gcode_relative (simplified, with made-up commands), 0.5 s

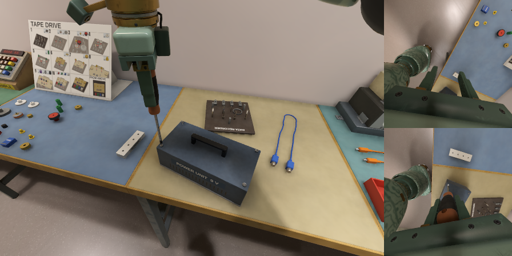R 486 81 1080, 0 1 -100, 100 10 1, 33. L 439 362 1123, -1 -1 -100, 100 0 -1, 50. Base. Head 0 43. Camera 205 0 1252, 73 0 -68, 0 -100 0

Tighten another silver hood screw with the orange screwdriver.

T1 G91 G1 X-1.7 Y-1.2 Z-0.4 A-0.2 B0.2 C57.0 S0.0
